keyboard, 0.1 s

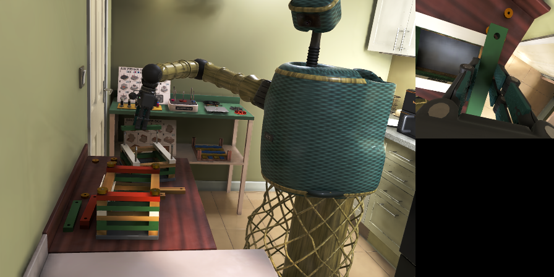R -266 435 1593, -19 98 -2, -40 -6 91, 28. Base. Camera 626, 2 29 96, 100 -9 0

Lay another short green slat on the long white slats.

> f4 x28
